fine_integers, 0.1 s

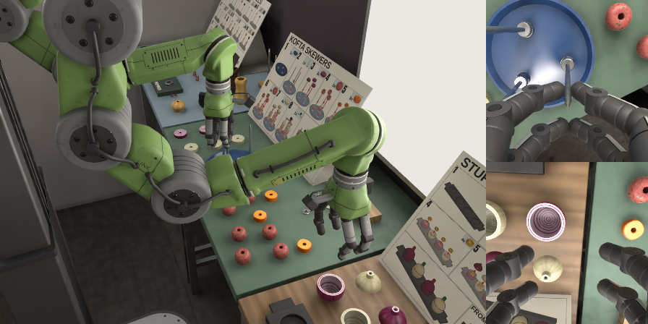R 448 -289 130, 0 0 -100, 0 100 0, 56, tips 18 -36 147, 18 36 147, -18 36 147, -18 -36 146. L 366 132 132, 0 0 -100, -59 -81 0, 4, tips 19 10 147, 18 -10 147, -18 -5 147, -18 9 147. Base. Camera 11 -794 795, 33 73 -59, 91 -42 -1
44754,-28868,13031,-63,-31402,-25,5564,1795,-3571,14656,1842,3594,14709,-1842,3590,14687,-1842,-3564,14643,36641,13249,13234,-29859,9695,-23,374,1873,1002,14679,1842,-971,14661,-1842,-513,14660,-1842,924,14665,0,0,0

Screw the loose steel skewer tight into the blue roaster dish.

44762,-28852,13034,-63,-31398,-29,5564,1795,-3555,14654,1842,3563,14705,-1842,3544,14695,-1842,-3541,14660,36422,12756,13189,-31201,3421,-1,811,1874,1406,14624,1842,-1318,14604,-1842,-962,14606,-1842,1273,14609,16,-12,-2
